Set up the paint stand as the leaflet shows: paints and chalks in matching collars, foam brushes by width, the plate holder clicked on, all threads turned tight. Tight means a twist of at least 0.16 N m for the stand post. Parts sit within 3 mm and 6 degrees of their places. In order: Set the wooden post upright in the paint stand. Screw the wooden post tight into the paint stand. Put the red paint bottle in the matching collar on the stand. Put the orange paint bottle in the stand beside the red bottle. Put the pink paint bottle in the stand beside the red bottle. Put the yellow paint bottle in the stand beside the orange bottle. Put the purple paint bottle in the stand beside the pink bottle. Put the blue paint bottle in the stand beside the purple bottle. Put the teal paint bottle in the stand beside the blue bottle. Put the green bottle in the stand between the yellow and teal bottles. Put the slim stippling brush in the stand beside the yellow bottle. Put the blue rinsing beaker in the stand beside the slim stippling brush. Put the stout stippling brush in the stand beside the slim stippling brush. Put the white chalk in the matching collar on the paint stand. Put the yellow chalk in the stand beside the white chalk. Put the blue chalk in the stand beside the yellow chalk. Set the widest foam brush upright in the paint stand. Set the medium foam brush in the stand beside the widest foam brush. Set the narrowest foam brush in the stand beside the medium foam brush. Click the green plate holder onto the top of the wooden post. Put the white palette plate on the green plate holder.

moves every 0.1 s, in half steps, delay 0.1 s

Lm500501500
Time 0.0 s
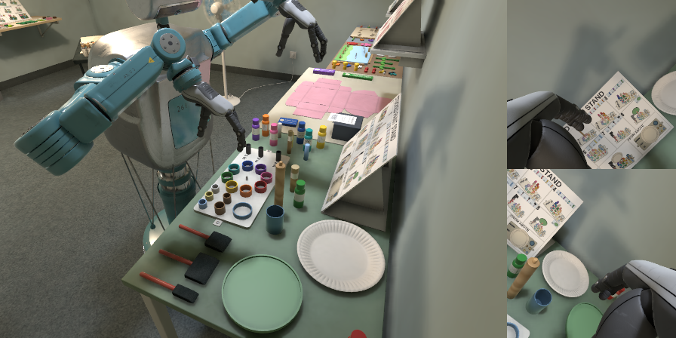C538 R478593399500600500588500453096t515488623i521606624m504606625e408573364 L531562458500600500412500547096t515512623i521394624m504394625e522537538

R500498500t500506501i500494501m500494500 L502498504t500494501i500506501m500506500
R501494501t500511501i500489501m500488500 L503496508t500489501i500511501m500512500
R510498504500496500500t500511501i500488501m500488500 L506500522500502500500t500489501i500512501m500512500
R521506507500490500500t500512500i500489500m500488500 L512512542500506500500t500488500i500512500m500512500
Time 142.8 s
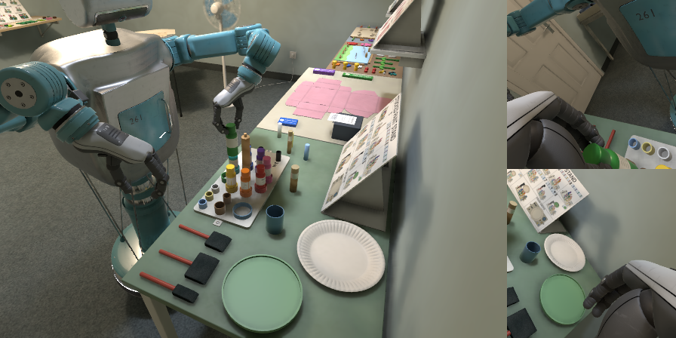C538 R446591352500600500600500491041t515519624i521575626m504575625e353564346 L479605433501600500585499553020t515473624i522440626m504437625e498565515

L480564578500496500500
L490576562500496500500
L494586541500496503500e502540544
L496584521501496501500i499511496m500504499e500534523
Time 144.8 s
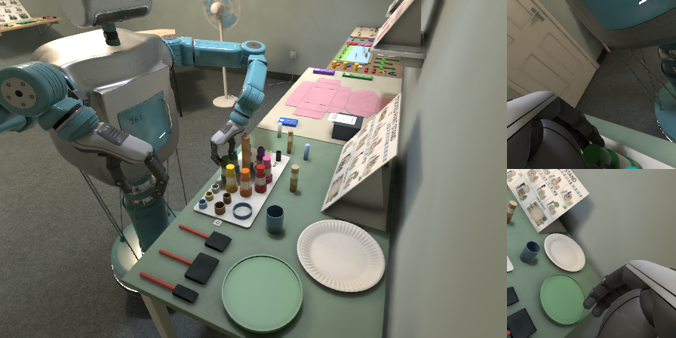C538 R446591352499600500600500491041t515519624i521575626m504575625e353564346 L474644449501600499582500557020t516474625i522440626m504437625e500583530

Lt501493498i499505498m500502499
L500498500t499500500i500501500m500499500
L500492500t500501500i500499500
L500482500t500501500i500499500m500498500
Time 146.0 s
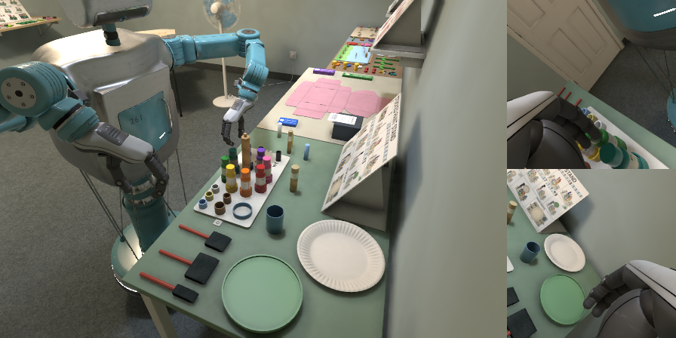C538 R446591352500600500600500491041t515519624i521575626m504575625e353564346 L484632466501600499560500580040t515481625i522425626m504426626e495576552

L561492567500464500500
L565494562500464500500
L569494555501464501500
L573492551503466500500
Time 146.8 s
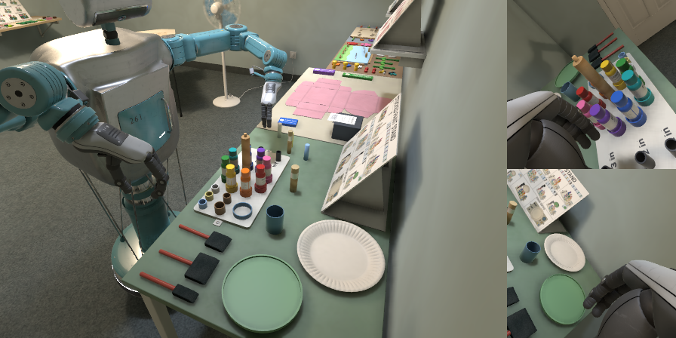C538 R446591352500600500600500491041t515519624i521575626m504575625e353564346 L514629489500600500511500599040t515481625i521426626m504426626e483576573

L587498522501464499500e508494491
L582506518500466500500e511496486
L560524513500470500500
L534538508500474497500
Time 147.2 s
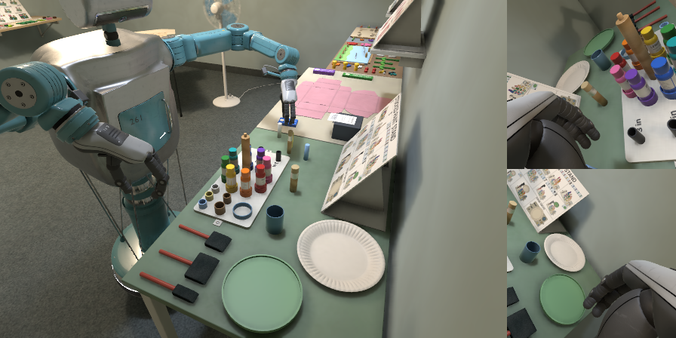C538 R446591352500600500600500491041t515519624i521575626m504575625e353564346 L532629493499600500485500599040t515481625i521426626m504426626e484575571

L514540503501482499500
L506528500500490500500
L500514500
hold
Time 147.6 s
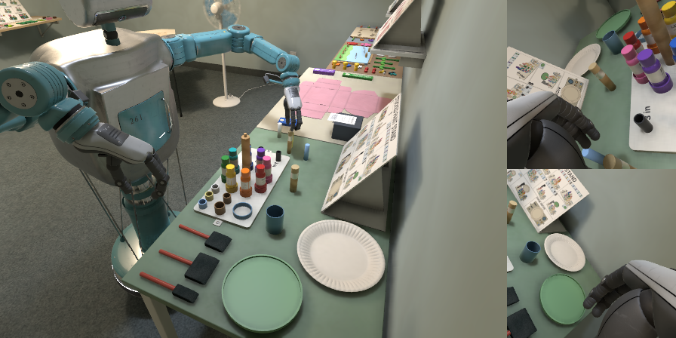C538 R446591352499600500600501491041t515519624i521575626m504575625e353564346 L535637494499600500474499596040t515481625i521426626m504426626e485576571

hold
hold
L501522499t500496500i500505500m500503500
L501544499499500499500t500494500i500507500m500506500
L501556499t500494500i500507500
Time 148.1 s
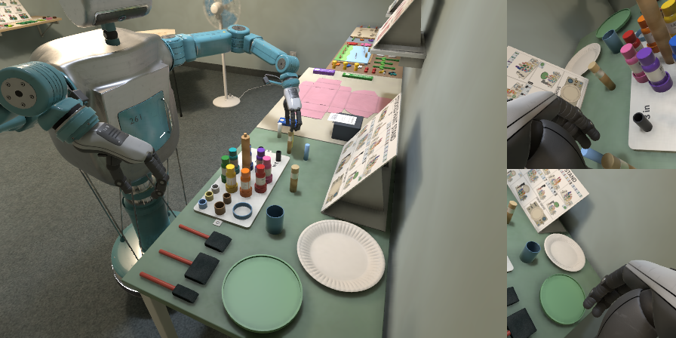C538 R446591352500600500600500491041t515519624i521575626m504575625e353564346 L535640494500600500474500596036t515479625i521429626m504427626e485578570

L500554500t500495500i500507500m500506500
L500544500t500495500i500507500m500506500
L500528500t500495500i500507500m500506500
L500514500t500495500i500507500m500506500
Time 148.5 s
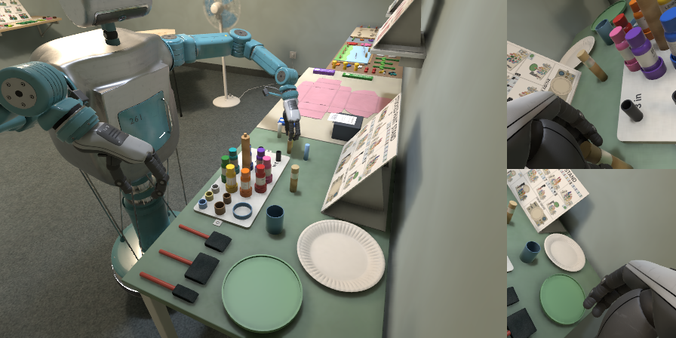C538 R446591352499600500600501491041t515519624i521575626m504575625e353564346 L535650494500600500474500596021t515472625i521438626m504435626e486581569

Lt500495500i500507500m500506500
Lt500494499i500508499m500506499
Lt500498499i500504499m500501499
Lt500493498i500504498m500502499
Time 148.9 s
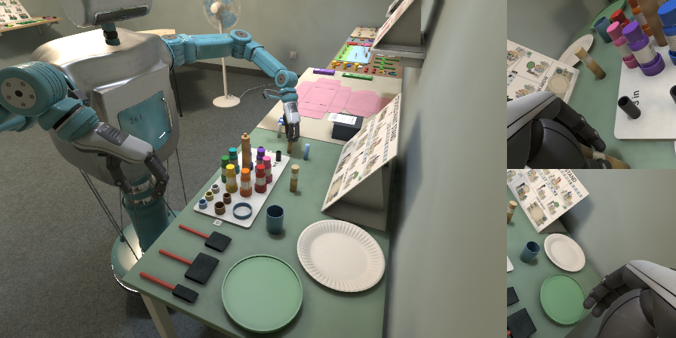C538 R446591352499600500600500491041t515519624i521575626m504575625e353564346 L535651494500600500474500596011t516469625i521445626m504441626e486581569

L500492500t500488496i500506497m500503498
L500482500t501487496
L500466500t501491497i499504498m501504498
L499448499t500493498i499502499m501506497
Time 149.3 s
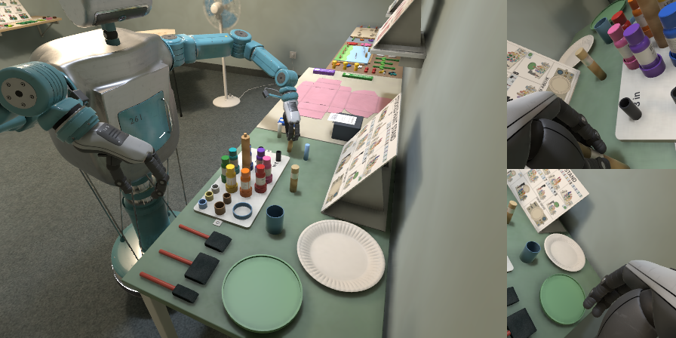C538 R446591352499600500600501491041t515519624i521575626m504575625e353564346 L535649494500600500474500596007t516465624i521448624m503439626e486581569

L497424494500498500500m501508497e496470507
L495410487500496500500t500496499i500503499m500502500
L488410466500496500500t500495499i500504499
L482426444501496501500t499501502i500500502m500500502
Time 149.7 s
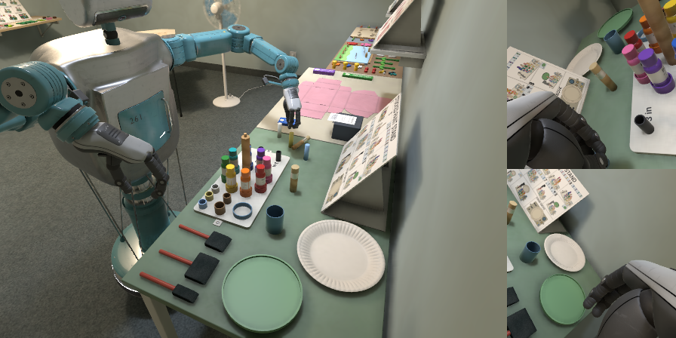C538 R446591352499600500600500491041t515519624i521575626m504575625e353564346 L534632492501600500472501596000t516460622i521449624m504445624e485574570

L474448423500496500500i500500502m500502502
L470470410500496500500t500499501m500503501
L465482409t500496500m500504500e529478450
L476490441500498500500i500501499m500501499
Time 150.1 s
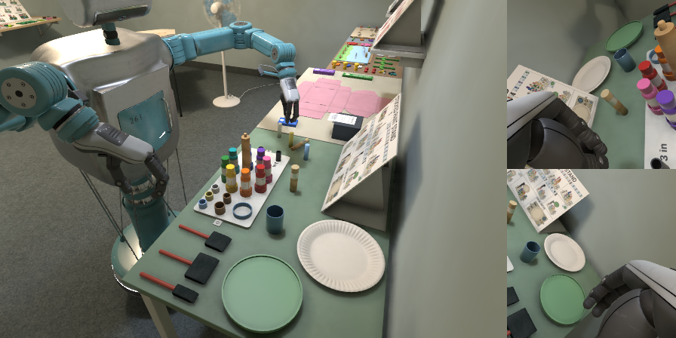C538 R446591352499600500600501491041t515519624i521575626m504575625e353564346 L529622477501600500469500595000t515461624i521449626m504447626e489572564

Lt500495498i500505498m500502499
Lt501492497i500507497m500503499
Lt501497499i500504499m500501500
hold
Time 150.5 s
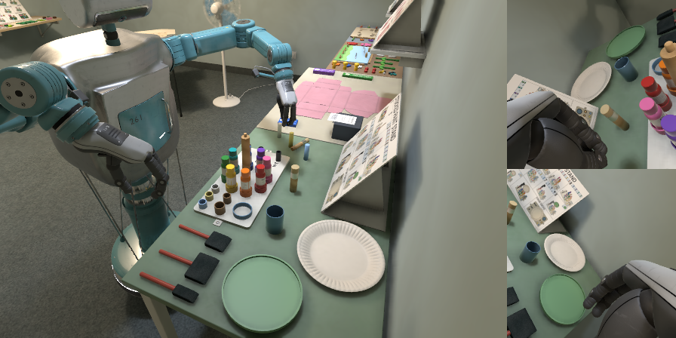C538 R446591352500600500600500491041t515519624i521575626m504575625e353564346 L526621470501600500468500595000t515459624i521449625m504449625e492569559

Li499503499
L500498500
L500496500
L500490500
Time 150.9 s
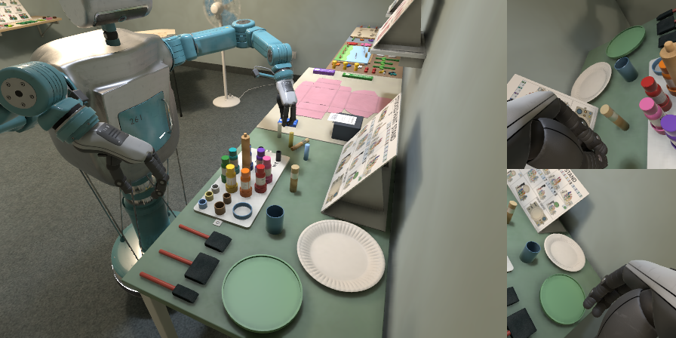C538 R446591352499600500600500491041t515519624i521575626m504575625e353564346 L526621470501600500468500595000t515459624i521449626m504449625e492569559

L500486500
L500488500
hold
hold
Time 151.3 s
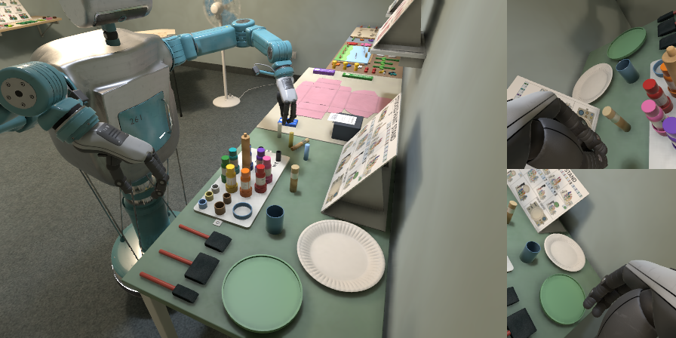C538 R446591352499600500600500491041t515519624i521575626m504575625e353564346 L526619470501600500468500595000t515459624i521449626m504449625e492569559

hold
Lt501500500i500498500m500501499
Lt500514503i501486503m501508490
Lt500526504i498462503m502513471
Lt500543500i498455499m501507458
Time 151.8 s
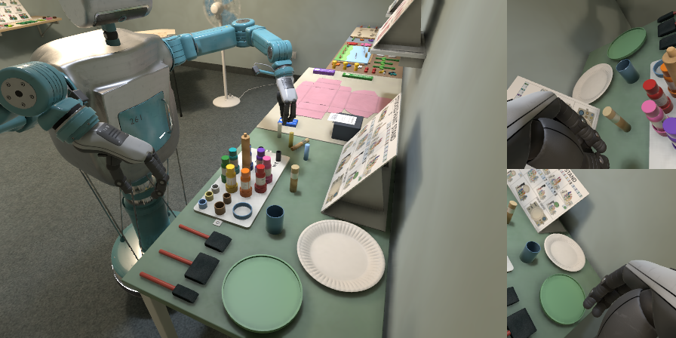C538 R446591352499600500600501491041t515519624i521575626m504575625e353564346 L526619470501600500468500595011t515472627i521432629m505459611e492569559

Lt501532498i494464495m501499466
Lt500526495i495479495m501494480
Lt500515496
Lt500509498
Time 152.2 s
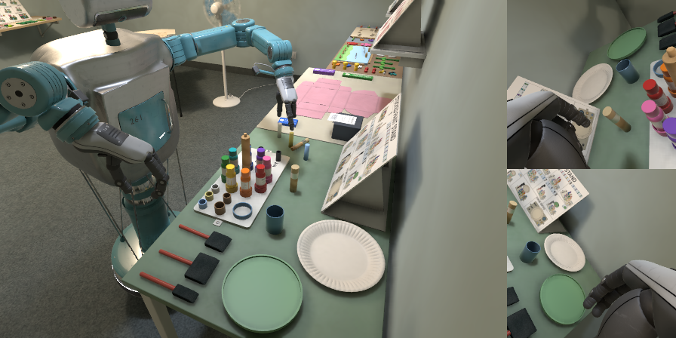C538 R446591352499600500600500491041t515519624i521575626m504575625e353564346 L526619470501600500468500595068t515508624i515395624m506457575e492569559

hold
hold
L501496501t500495501i500501500
L503496506499498501500t500488502i500507502
L509502514499496504500t500484501i500512502
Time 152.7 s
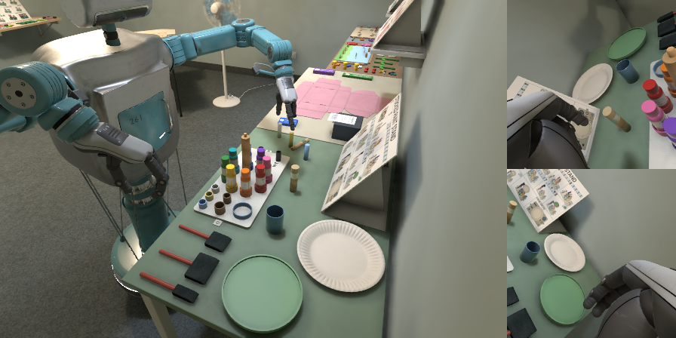C538 R446591352499600500600501491041t515519624i521575626m504575625e353564346 L526618470500600500468500595068t515509624i515395624m507456574e491569560

L516512524499494507500t500487500i500515501
L525524535496492510500t500490500i500512500
L531532543495490511500t500489500i500510500
L534534546495488514500t500486500i500512500
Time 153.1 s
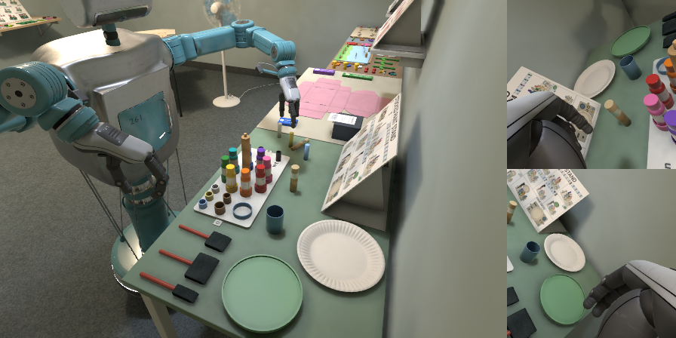C538 R446591352499600500600500491041t515519624i521575626m504575625e353564346 L530622476494600498463500593043t516493625i515412625m507456574e490572563

L532534547495488514500t500487500i500512500
L532534547493488513500i500511500
L532532547493488513500t500498499i500503499m500500499
L532534547493488513500t500502500i500502500m499500500
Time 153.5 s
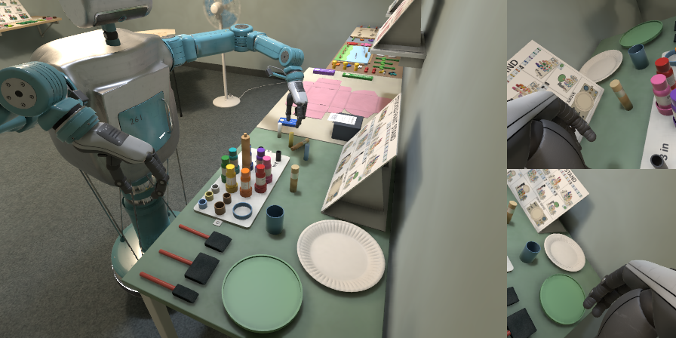C538 R446591352500600500600500491041t515519624i521575626m504575625e353564346 L536628485486599493456500590024t515480625i515425626m507456574e489575565

L532536547493490513500t500501500i500502500e496512504
L532534547493490513500t500495499i500507499m500500499
L534532546493488513500t500498500i500502500m501500500
R500500500 L532536547493488513500t500497500i500503500
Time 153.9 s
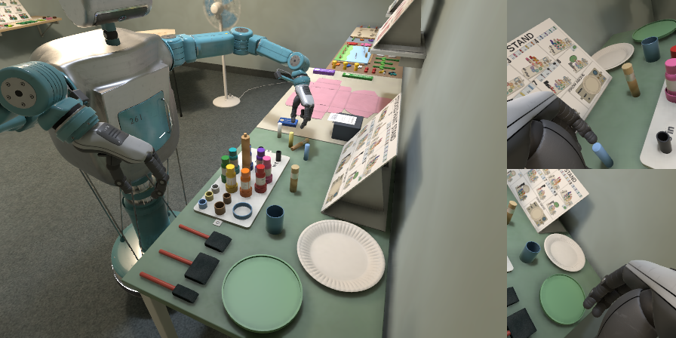C538 R446591352500600500600500491041t515519624i521575626m504575625e353564346 L543636496476596485448500586019t516478624i515430625m506456573e488579566

L532536547492488511500t500501501i500498501m500500501
L531536546492488511500
L531536543492488511500
L526544539492488511500
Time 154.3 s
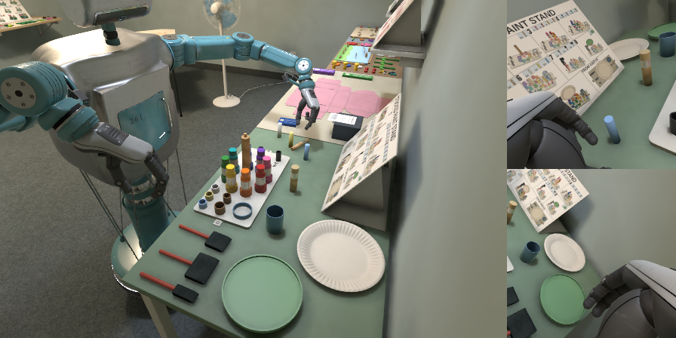C538 R446591352499600500600500491041t515519624i521575626m504575625e353564346 L549642504469593478442500581020t515478625i516429626m506457574e489583564

L522550532492488511500
L513548521492490509500
L504542510493492507500
L502532504
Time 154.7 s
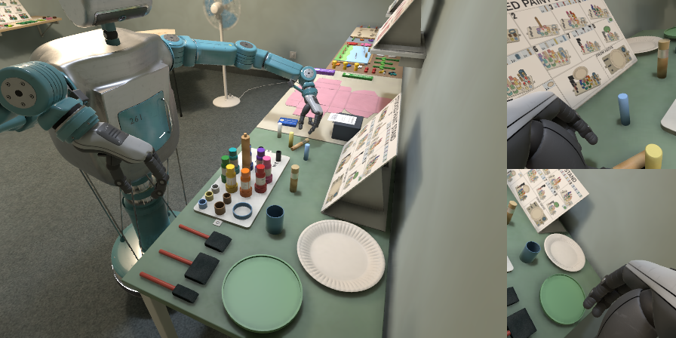C538 R446591352499600500600501491041t515519624i521575626m504575625e353564346 L554653511464588468435500576021t515478625i516428626m506457574e491592558

L501522501499498501500
L500510500
hold
L500500500
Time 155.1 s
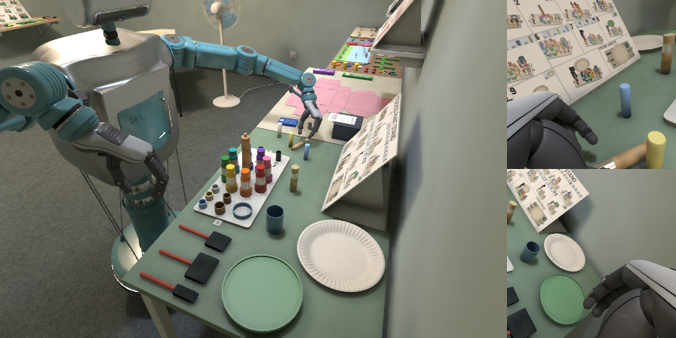C538 R446591352499600500600501491041t515519624i521575626m504575625e353564346 L554657511463587467434500575021t515478625i516428626m506457574e491594556

hold
L500502500t500495500i500504500
L497514494t500493500i500506500
L494526492i500506500
L494534494t500494500i500507500
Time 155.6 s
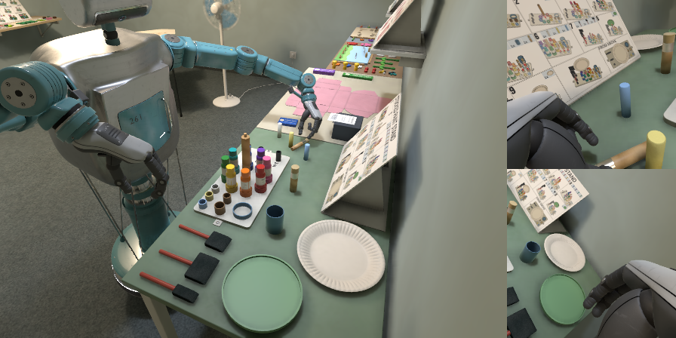C538 R446591352499600500600500491041t515519624i521575626m504575625e353564346 L553659510463587467434500575014t516473625i516433626m506457574e491595555

L500536500t500495500i500506500e500530483
L500528500t499495500i500507500e500528483
L500520500t499494500i500507500e500516486
L500508500501500501500t500497499i501504499e501506490
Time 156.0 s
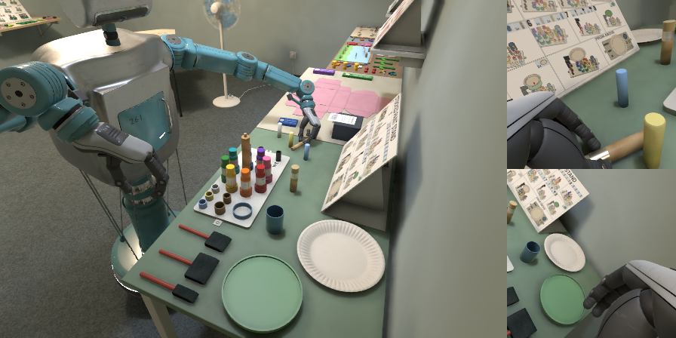C538 R446591352499600500600500491041t515519624i521575626m504575625e353564346 L553665510463587467434500575006t515469625i515439626m506457574e491600552

Lt501492497i502509497m500500498e501502496
L500504500t501487496i502514495m500500497
Lt501485495i502515494m500500497
Li502514495m500500497
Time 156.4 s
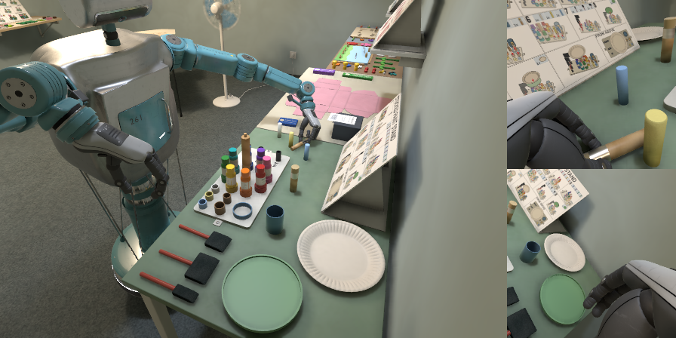C538 R446591352499600500600501491041t515519624i521575626m504575625e353564346 L553666510462587467433499575005t516468625i516440626m506456573e491600551

L500494500m500500497
L500484500t500487496i502512496m500500497
L500464494503504494500t501489497i502511497m500500497
L497446486507508490500t500493498i501507498m500500497
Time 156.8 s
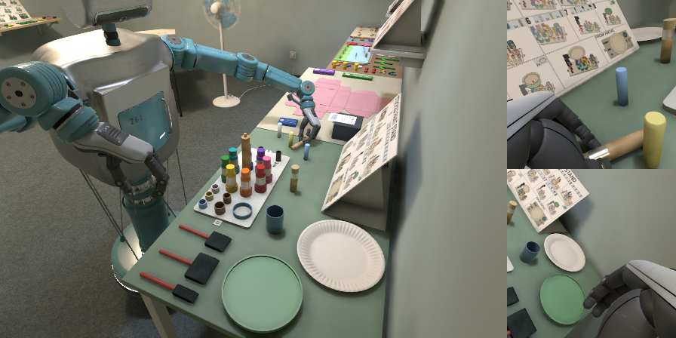C538 R446591352499600500600501491041t515519624i521575626m504575625e353564346 L553664510463587468434499575005t515468624i516440626m506456569e491598555

L493436458511514486500i501507498m500500497
L489434428515518481500m500500497
L485438408515520478500t501491498i501509497m500499498e513454498
L484444401514522477500t501489497i501510496m500499498
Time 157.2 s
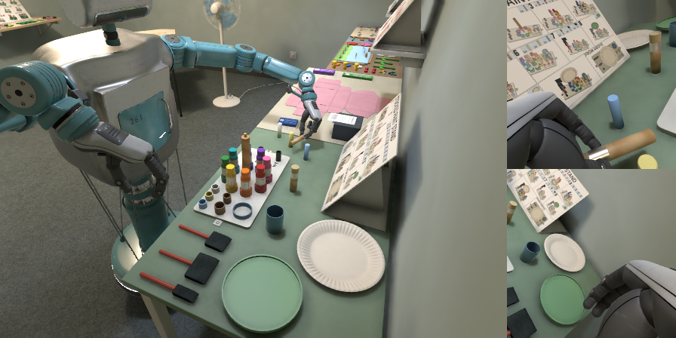C538 R446591352499600500600501491041t515519624i521575626m504575625e353564346 L551651499471593480442500582006t515468625i516440626m507456565e491589559

L481450399514522477500t501491497i501509497
L478452399514520477500t501493498i501506498
L472452402512520476500m500500501
L467452405511520474500
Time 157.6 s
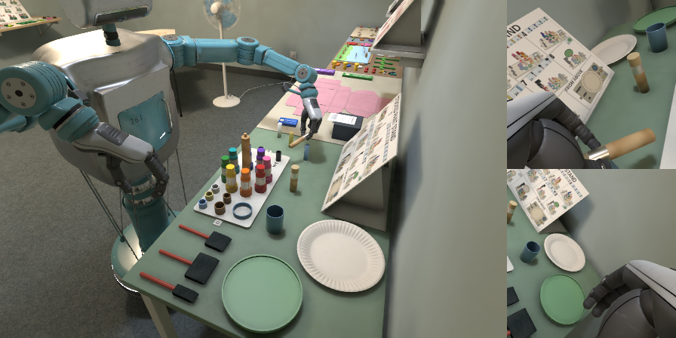C538 R446591352499600500600501491041t515519624i521575626m504575625e353564346 L548641481483598492454499589006t515468624i516440626m507455564e494584554

L461452407511520474500i501507498e515464461
L456450410508520474500e515460459
L449448415508520474500
L443450418508520474500
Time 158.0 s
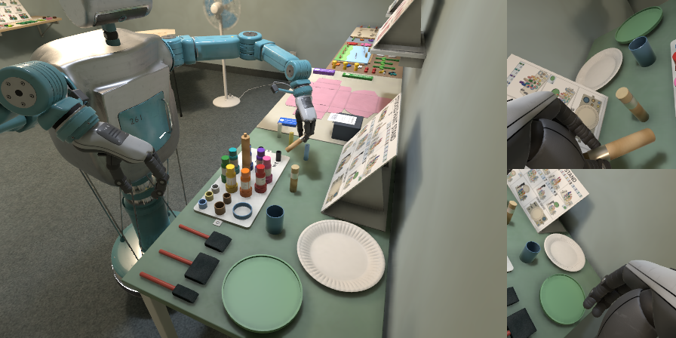C538 R446591352499600500600501491041t515519624i521575626m504575625e353564346 L541631461502600501468500595006t515468624i516439626m507455565e497576546

L436450422506520473500
L431450428505522474500
L426450435504522473500e502462463
L422452439504520473500e501460459
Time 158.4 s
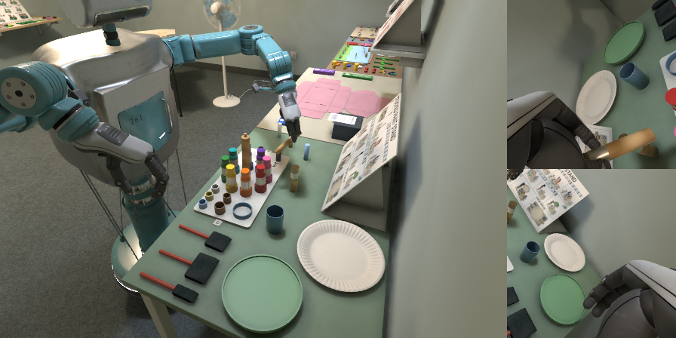C538 R446591352499600500600501491041t515519624i521575626m504575625e353564346 L528620445522597504483500599006t515468624i515439626m507455565e499570537

L415452447502520474500m500501501e498460459
L411452451501520473500
L407454458501520473500
L406458462501520473500
